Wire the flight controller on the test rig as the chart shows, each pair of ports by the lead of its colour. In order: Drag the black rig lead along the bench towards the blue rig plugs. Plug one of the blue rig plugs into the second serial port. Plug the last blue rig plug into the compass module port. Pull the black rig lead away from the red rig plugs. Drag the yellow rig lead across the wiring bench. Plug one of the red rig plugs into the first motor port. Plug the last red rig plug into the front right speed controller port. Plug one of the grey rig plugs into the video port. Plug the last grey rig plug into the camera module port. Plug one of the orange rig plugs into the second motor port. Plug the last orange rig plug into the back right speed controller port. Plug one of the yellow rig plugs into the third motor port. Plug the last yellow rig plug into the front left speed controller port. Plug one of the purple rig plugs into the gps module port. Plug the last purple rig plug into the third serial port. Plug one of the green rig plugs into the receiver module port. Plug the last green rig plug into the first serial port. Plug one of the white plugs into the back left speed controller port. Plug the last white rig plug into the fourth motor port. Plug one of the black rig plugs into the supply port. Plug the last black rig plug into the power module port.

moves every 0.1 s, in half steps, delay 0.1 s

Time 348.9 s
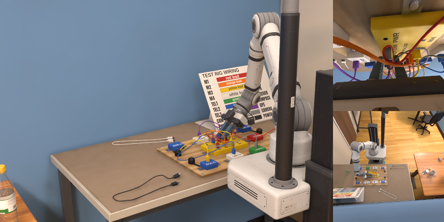C517 R552676716437568461552499415024e594553696

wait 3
R517474509498500500500
R534446518494502497500
R548420526485506490500
R558412530473508479500
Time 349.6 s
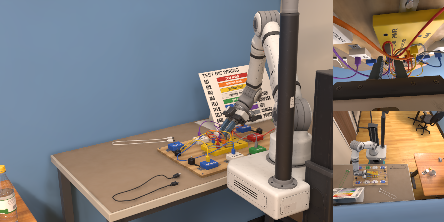C517 R555671718438567461552498414024e597550694

R573412536464512472500
R589424539459514465500
R599446538458516457500
R603468539459518451500
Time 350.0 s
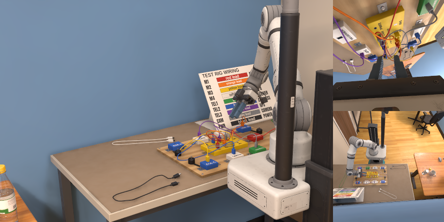C517 R570653725446568450541470414024e603546690

R601484539462518449500
R597494538466518448500
R591498537469520444500
R586500534473520441500
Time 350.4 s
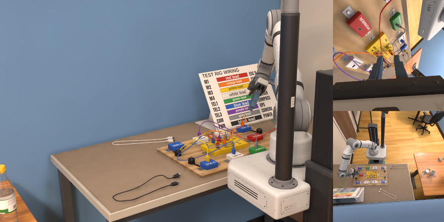C517 R591649733462568437514437423024e608551695

R584502532477520440500
R582504532479520440500
R580504531481520440500
R578506531483520441500
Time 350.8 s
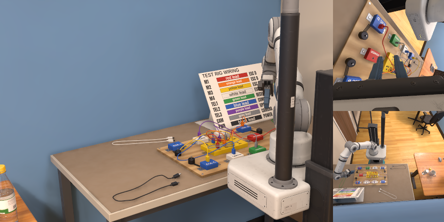C517 R608649740481568429474427436024e611559702

R578510531488520439500
R578516531490520438500
R574526528494520438500
R570538528496520439500
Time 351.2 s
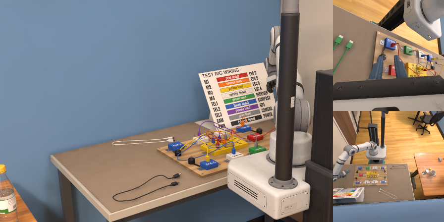C517 R625650746499565424437441450024e614569708

R565556523498522439500
R556572517498522439500
R543580507499518441500
R531582499502514450500
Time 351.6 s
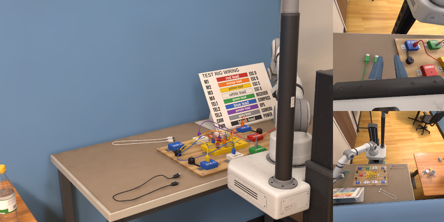C517 R638661751514559421411474464024e617583715

R520574491502510466500
R514560486501506480500
R508534489
hold
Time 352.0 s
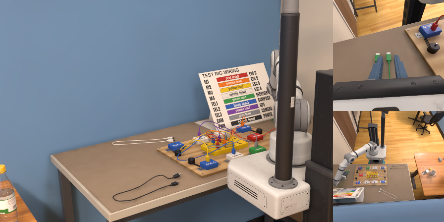C517 R643677750523554419404499472024e618594719

hold
hold
R503516484500502500500
R507530469
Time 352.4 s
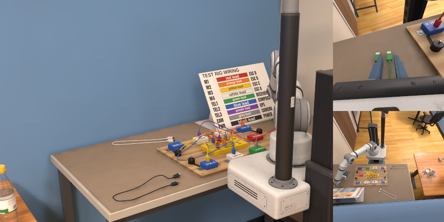C517 R644678749524554419404500472024e618594719

R510534465
R506530473
R505526483
R503518492
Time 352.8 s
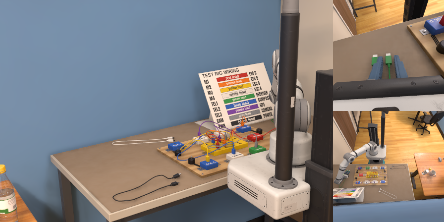C517 R645684743523554419404500473024e619593719

R502508498
R500506498
hold
hold
R500502498502500500476
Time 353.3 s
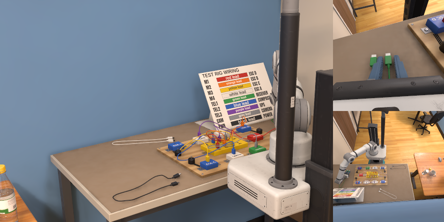C517 R645686742523554419404500473024e620594719

R500500498
hold
hold
hold
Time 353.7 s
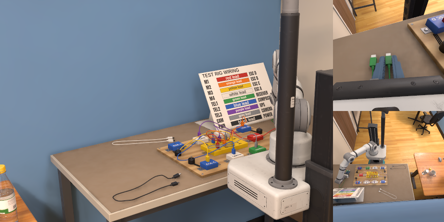C517 R645686742523555419404500473014e620593719

hold
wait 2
R498466500499498504500
R494432499500496510500
R484402499504490527500
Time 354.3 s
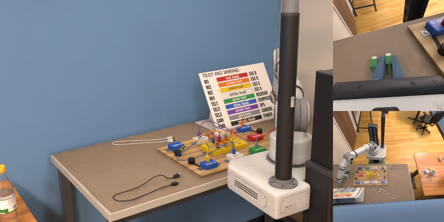C517 R645682742523555420404498472014e620592718

R474392500503484543500
R459392501505478556500
R445404501508474560500
R429424503510472560500
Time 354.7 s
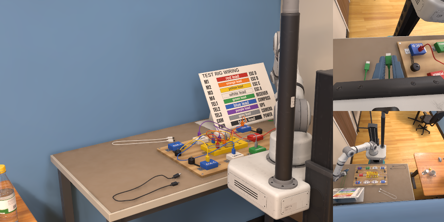C517 R638661742514564424414470459014e618573711

R416442505511472558500
R410462506513470557500
R408476505515470557500
R406488505519470558500
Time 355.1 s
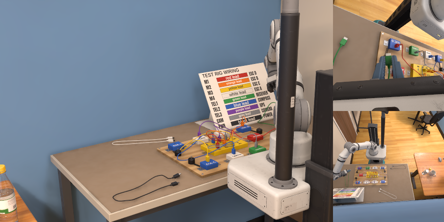C517 R621650743500574433443445439014e613560703

R404494505521468556500
R402496504524466554500
R402498504524466553500
R400500506526466551500
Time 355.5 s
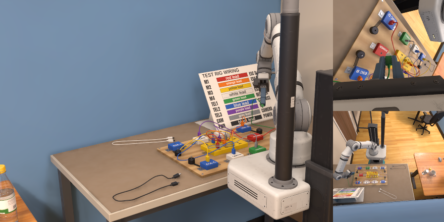C517 R601648744484581443483441421014e607554698

R397504508530466550500
R392508507533466548500
R388514506535466546500
R385530508538466543500
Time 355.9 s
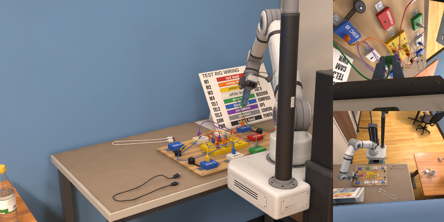C517 R579649746469584455522460411014e602550694

R392550507538468539500
R416572505533472532500
R449586504526478525500
R475582502518486515500
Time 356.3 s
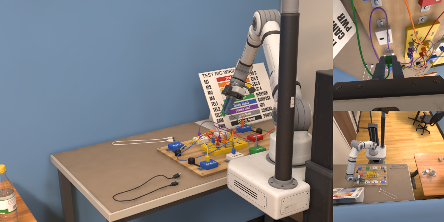C517 R559661747456584468548491413014e595550694

R489568502511494508500
R498538500506498503500
R502514500
hold
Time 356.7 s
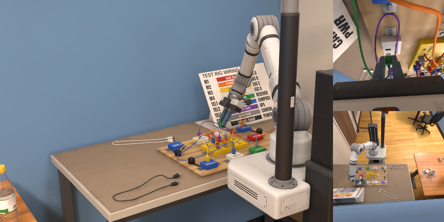C517 R557672748453584472552500415014e593556699

hold
hold
R498506500
R498512500
R498516500
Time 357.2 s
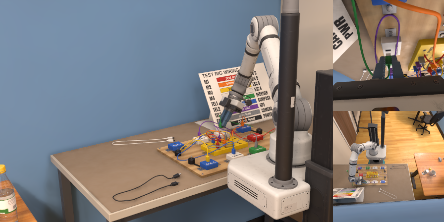C517 R557673747453584472552500415014e593556699

R500516500
R500516500
R500518500
R500524500
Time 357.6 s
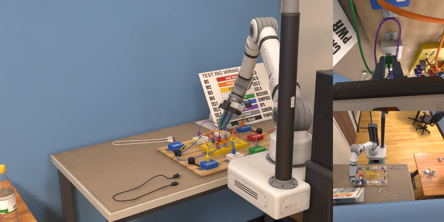C517 R557676747453584472552500415014e593558701

R500532500
hold
hold
R498510500
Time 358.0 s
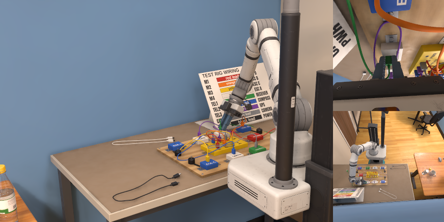C517 R557677747452583471552501415014e593559702

R498500500
R500498500
hold
R500498500
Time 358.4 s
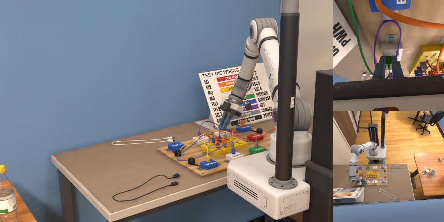C517 R557677747453584472552500415014e593559701

hold
R500498500500500500510
hold
hold
hold
